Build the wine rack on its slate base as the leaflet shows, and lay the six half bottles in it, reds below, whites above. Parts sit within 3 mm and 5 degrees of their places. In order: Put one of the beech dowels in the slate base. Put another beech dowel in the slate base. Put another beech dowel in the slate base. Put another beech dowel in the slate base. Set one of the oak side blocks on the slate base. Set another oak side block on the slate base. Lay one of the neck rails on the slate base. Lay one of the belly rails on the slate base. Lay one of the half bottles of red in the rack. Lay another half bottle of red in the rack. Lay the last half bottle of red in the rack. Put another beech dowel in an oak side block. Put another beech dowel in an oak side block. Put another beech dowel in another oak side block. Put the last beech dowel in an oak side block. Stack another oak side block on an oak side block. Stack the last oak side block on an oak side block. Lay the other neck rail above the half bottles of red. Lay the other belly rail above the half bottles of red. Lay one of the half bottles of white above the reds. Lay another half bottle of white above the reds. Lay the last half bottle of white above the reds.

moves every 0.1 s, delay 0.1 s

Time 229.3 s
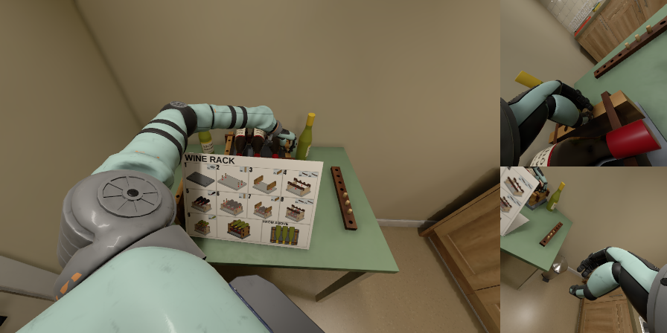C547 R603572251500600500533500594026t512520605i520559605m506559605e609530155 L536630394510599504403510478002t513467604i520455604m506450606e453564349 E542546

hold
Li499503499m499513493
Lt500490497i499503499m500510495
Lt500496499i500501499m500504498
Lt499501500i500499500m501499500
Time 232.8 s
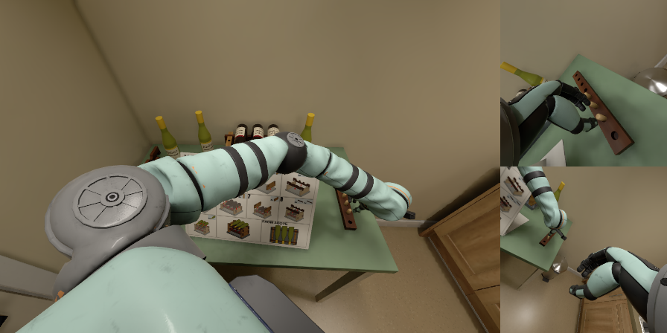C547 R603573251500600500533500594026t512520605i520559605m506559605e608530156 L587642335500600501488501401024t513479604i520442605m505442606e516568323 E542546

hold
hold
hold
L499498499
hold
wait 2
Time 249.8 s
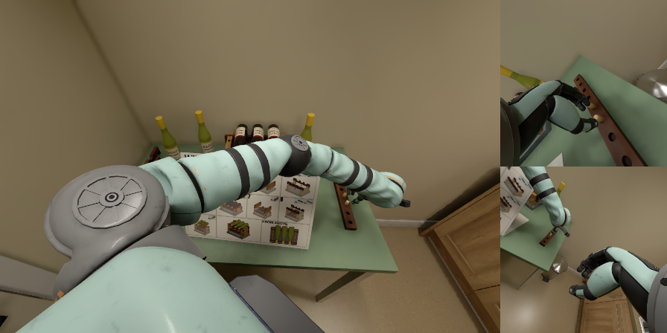C547 R603573251500600500533500594026t512520605i520559605m506559605e608530156 L589642344500600500489500401025t513479605i519442605m505442605e517568321 E542546

L495519499
L496519499
L498513500
L498506500
hold
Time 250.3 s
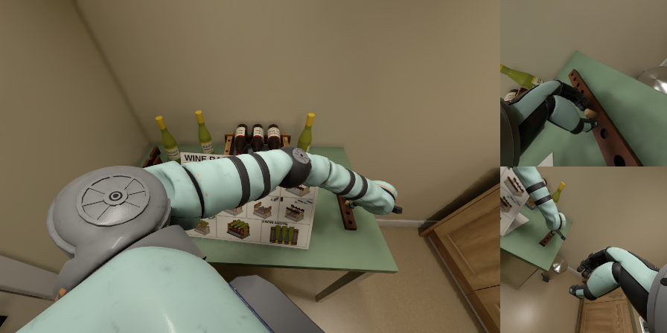C547 R603573251500600500533500594026t512520605i520559605m506559605e608530156 L588650343500600501489501401025t513479605i519442605m505442605e518573318 E542546

hold
hold
hold
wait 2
Lt500494500i501504500m500505500
hold
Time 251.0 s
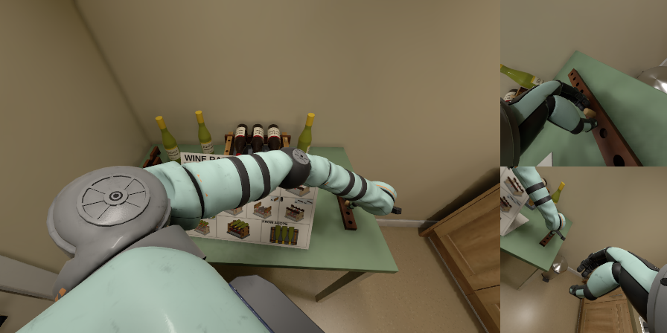C547 R603573251500600500533500594026t512520605i520559605m506559605e608530156 L588651343500600501489501401025t513479605i520442605m505442605e518574318 E542546

Lt500494500m500505500
Lt500495500i500504500m500505500
Lt500495500i500504500m500505500
Lt500495500i500504500m500505500
Lt500495500i500504500m500505500
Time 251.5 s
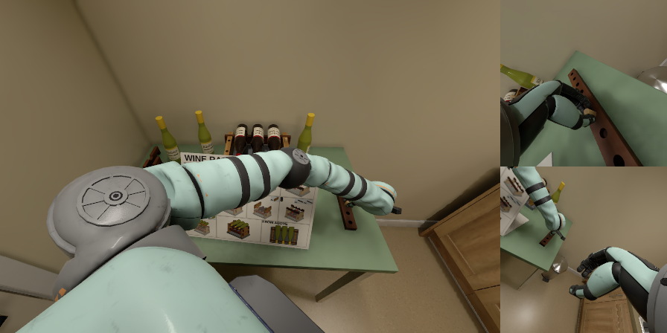C547 R603573251500600500533500594026t512520605i520559605m506559605e608530156 L588651343500600501489501401009t513471605i520448605m505450605e518574318 E542546

Lt500498500i500504500m500506500
Lt500497499i499501500m500502499
Lt501491497i499502499m500503498
Lt501485494i498505498m499505496
Lt501484493i499507497m499506496
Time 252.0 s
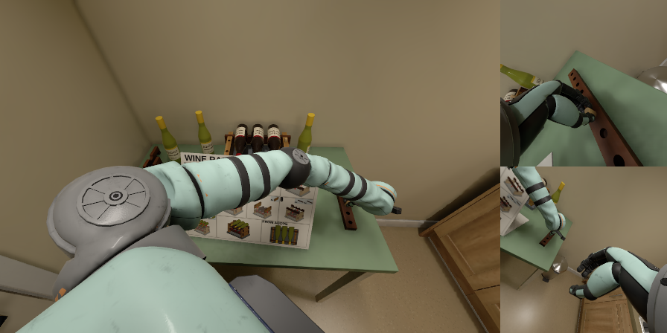C547 R603573251500600500533500594026t512520605i520559605m506559605e608530156 L588651343500600501489501401005t513469605i520450605m506453606e518574318 E542546

L498492500t501485494i498508497m499507496
L498481500t501487495i498509497m500506498
L493470502500499499500t502489496i498511496m500502500
L485462508499497500500i498512496e487471526
L478458513497495501500e483467528
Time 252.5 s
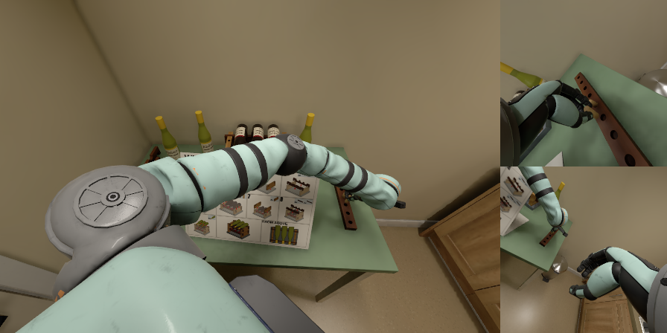C547 R603573251500600500533500594026t512520605i520559605m506559605e608530156 L586641344501600501490501400000t512465603i521448606m505458603e515569323 E542546

L474456515497494501500e479467527
L472456516497494501500e478467524
L471457517497493501500e476470521
L468462520496492501500e474473519
L464467524496492502500t503489496m501500500e470478518
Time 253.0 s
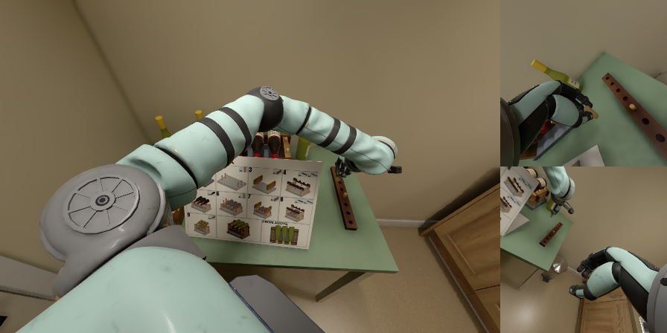C547 R603572251500600500533500594026t512520605i520559605m506559605e608530155 L572619353500600496502496400000t512465603i521449606m505458603e503550337 E542546

L461476527497491502500e468483516
L458487530497491501500
L457496531497491501500
L457504531498491501500
L457507530499492500500
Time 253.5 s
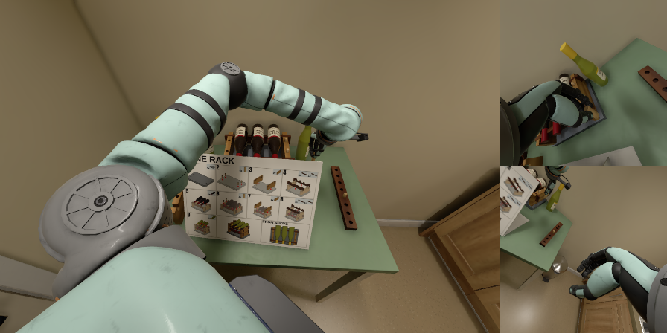C547 R603572251500600500533500594026t512520605i520559605m506559605e608530155 L551611368500600491518491402000t513465603i521449606m505457603e485542346 E542546

L456508530500492500500m500499501
L456506528500492500500
L455503527500492500500
L454499526500492500500
L454495525501492500500
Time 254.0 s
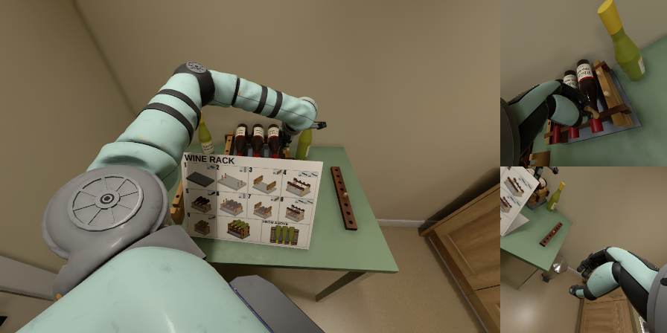C547 R603572251500600500533500594026t512520605i520559605m506559605e608530155 L527615384502600490533490406000t512465603i521449606m505457604e467543350 E542546

L454491524502492500500t503489496i496513495
L454488523502492501500
L454488522501492501500i497512496
L454490522502491501500
L454496523503490501500
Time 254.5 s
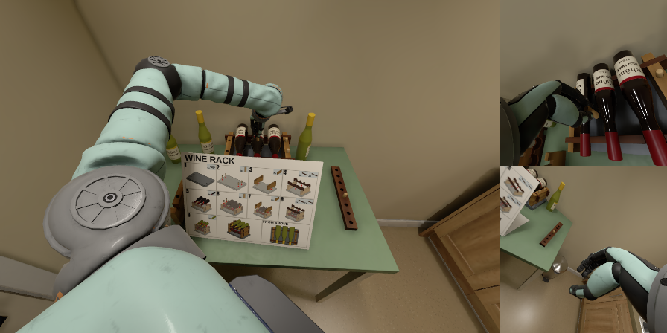C547 R603572251500600500533500594026t512520605i520559605m506559605e609530155 L502610398503600493547492412000t513465604i521448606m505458604e449540349 E542546

L455505523503490502500i497513495m500498501
L459513521502490502500
L463518520502490502500
L469520517503492501500e500509501
L476519514503494501500
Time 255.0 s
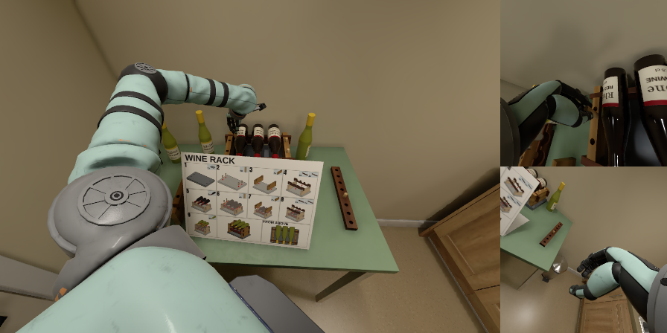C547 R603572251500600500533500594026t512520605i520559605m506559605e609530155 L480617410501600497563497422000t512465604i521448606m505457604e441542348 E542546

L484516509502495501500
L490513504
L495507501501499500500t503492497i498510496m501497501
L498502500t503494498i498509497m501496502
Li498510496
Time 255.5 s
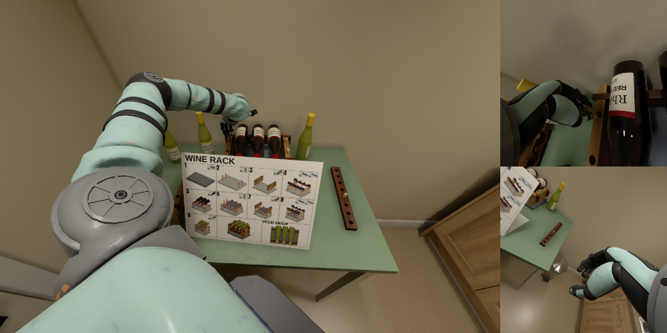C547 R603573251500600500533500594026t512520605i520559605m506559605e609530155 L473624414500600500567500426000t513465604i521448606m505457604e442547348 E542546

Li497511496
Lt502494498
hold
hold
hold
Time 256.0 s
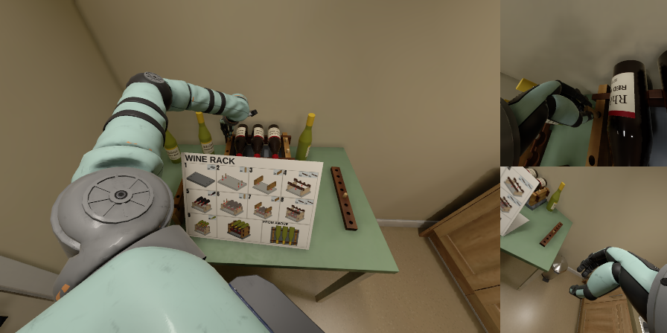C547 R603573251500600500533500594026t512520605i520559605m506559605e609530155 L473625414500600500567500426001t513465604i520448606m505457604e442547349 E542546

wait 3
Lt502493497m500497501
L501498498t502492497
Li498512496
hold
hold
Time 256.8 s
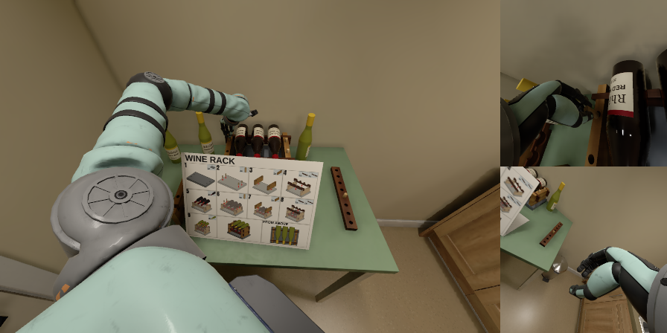C547 R603573251500600500533500594026t512520605i520559605m506559605e609530155 L474624414500600500567500426000t513465604i521448606m505456604e442547349 E542546

L501498498505500501500t502494498i497510496
L502497497509500502500
L502496497509500502500
L501497498507500502500
hold
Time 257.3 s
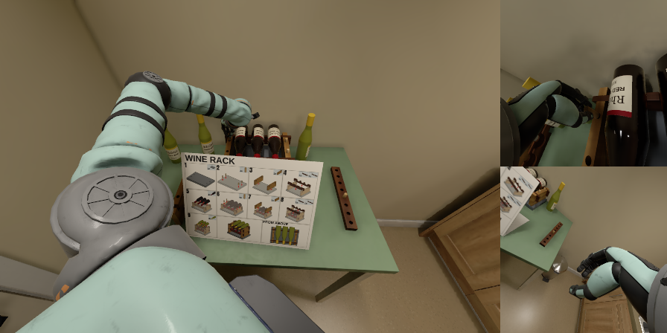C547 R603573251500600500533500594026t512520605i520559605m506559605e609530155 L475624414498599511567510427001t512466604i520448605m505456604e442546348 E542546

L500498499
hold
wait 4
L499499499
L498500499
L498501499
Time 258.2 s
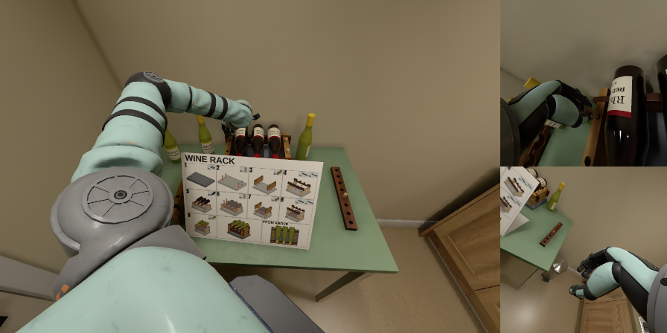C547 R603573251500600500533500594026t512520605i520559605m506559605e609530155 L475624414497599513567511427001t512466604i520448605m505456604e442546348 E542546

L499502499
L499502499
L500501499
L500501499
L500502499
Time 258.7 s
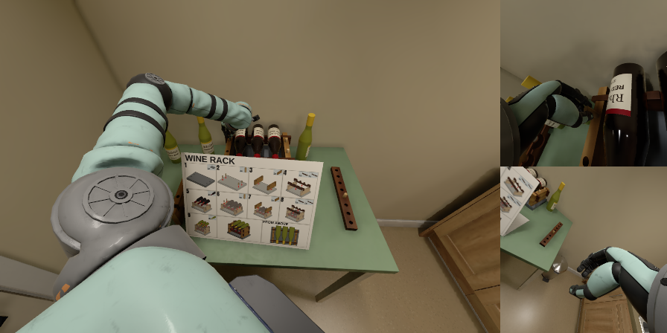C547 R603573251500600500533500594026t512520605i520559605m506559605e609530155 L474625414497599513567511427001t512466604i520448605m505456604e442547348 E542546

L500503499
L500503499
L500503499
L500503499
L500503499t502492497i498511496
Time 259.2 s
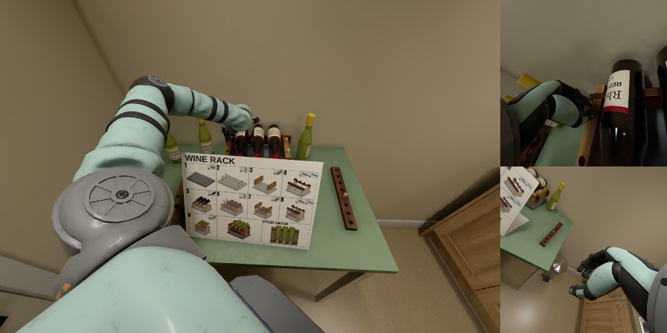C547 R603572251500600500533500594026t512520605i520559605m506559605e609530155 L475628414497599512567511427001t512466604i520448605m505456604e443549349 E542546

L500504499
L500503499i498512496m501498501
Lt503490497i497513495m500499501
hold
hold
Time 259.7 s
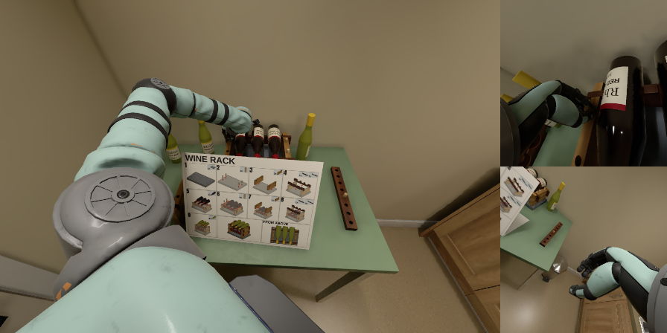C547 R604572251500600500533500594026t512520605i520559605m506559605e609530155 L474630414497599513567511427000t512465604i520448605m505456604e444550349 E542546

Lt502495498i499507498m500499500
L500499499t500500499i501500500
Lt500501500i501499500
L500498499t500502500i500499500m500497500
L500497499t500503500i500499499m500497500
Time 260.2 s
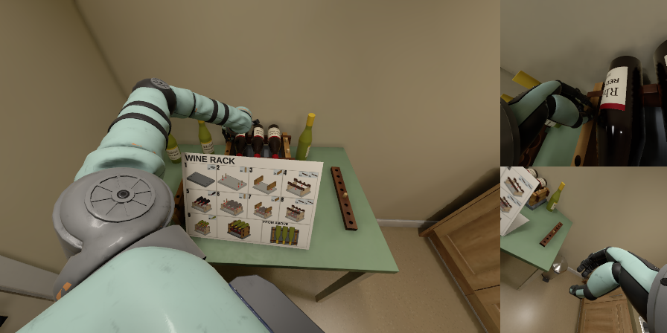C547 R603573251500600500533500594026t512520605i520559605m506559605e609530156 L474630414497599513567511427003t512466604i521446606m505456604e444550349 E542546

L500495499t500503500i499498500m500496501
L499487498t500509500i500493499m501487501
L499477498t500509500i499493499m501485501
L502466498499500499500t500508501
L505457498i499500501m500497501
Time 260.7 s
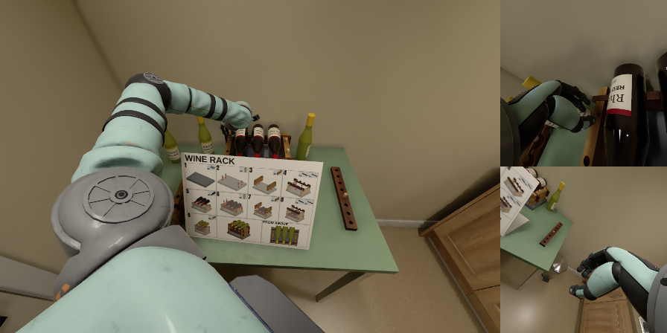C547 R603572251500600500533500594026t512520605i520559605m506559605e609530155 L475623413497599512567511427021t512475604i521439605m505443605e442547348 E542546

L505457499499500499500i500504501
L502463499499500499500t501501500m500503500
L497474499500500500500
L493485499501500502500m500501500
L494492500501499502500e501493499
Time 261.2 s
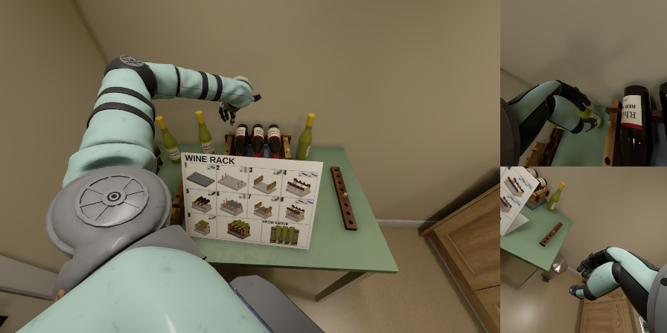C547 R603573251500600500533500594026t512520605i520559605m506559605e609530156 L475605413498599512567510426023t513478604i520442606m505443605e437539346 E542546

Le503495500
hold
hold
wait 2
B501499500
B506493500
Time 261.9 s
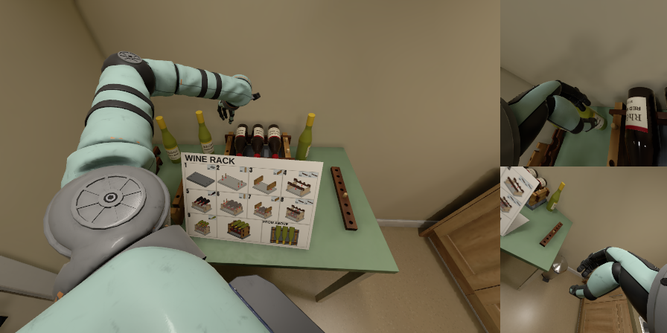C547 R603572251500600500533500594026t512520605i520559605m506559605e609530155 L474604413497599512567511427023t513478604i520442606m505443605e437537346 E542546

B514483500
B520476500
B519477500
B511487500
hold
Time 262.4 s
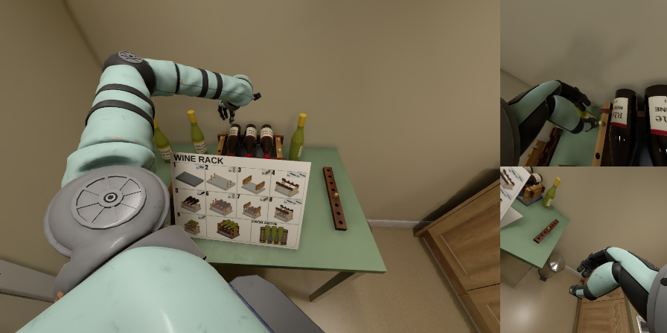C547 R604573250500600500533500594026t512520605i520559605m506559605e608530155 L475604413497599512567511427023t513478604i520442606m505443605e438537346 E542546

hold
hold
hold
hold
hold
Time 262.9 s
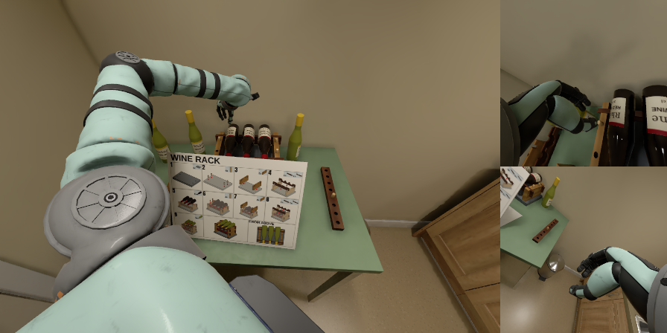C547 R604571250501600500533500594026t512520605i520559605m506559605e611530155 L475604413498599512568511427023t513478604i520442606m505443605e440537346 E542546

hold
hold
hold
L495499499
L498499500500501500500
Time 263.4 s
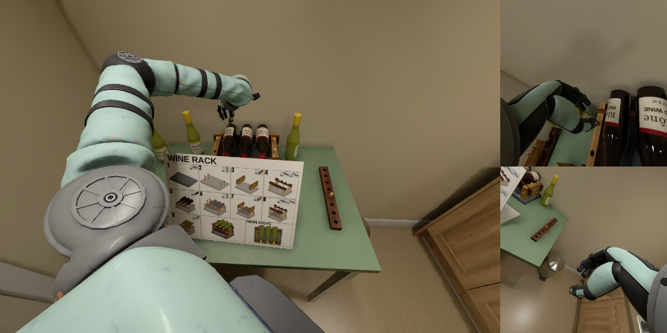C547 R603573251500600500533500594026t512520605i520559605m506559605e608530155 L474604413496599512567511427023t513478604i520442606m505443605e436537346 E542546

L504497502501505501500
L509494505502511503500
R502500499 L513492508503517504500
L515489510504523506500
L519485511506529509500
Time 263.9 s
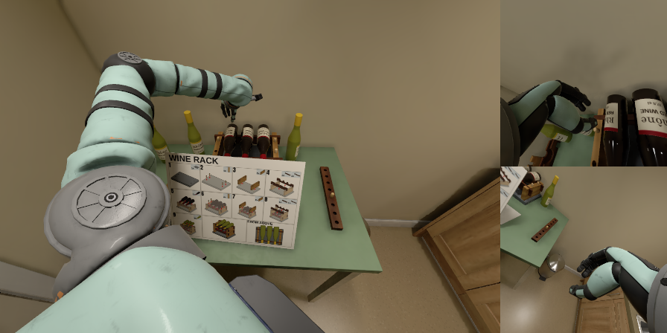C547 R604573251500600500533500594026t512520605i520559605m506559605e609531156 L478602416495599515555516418023t513478604i520442606m505443605e437537346 E542546

L524481512509535513500
L529476511512540517500
L534472509515545522500
L539468505519548527500
L543465499524551532500e492501497
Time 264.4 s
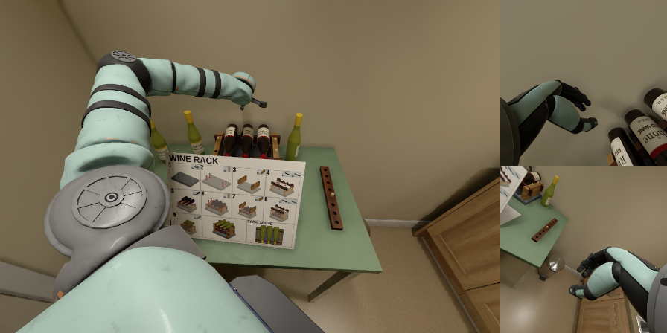C547 R604573251500600500533500594026t512520605i520559605m506559605e609531156 L492591424485591540484537409023t513478604i520442606m505443605e436536345 E542546

L545463491530552536500e491503497
L545462483536552540500e493499497
L545464474542551543500e493499497
L543468465548550544500e493499497
L539473458552548544500e493500497
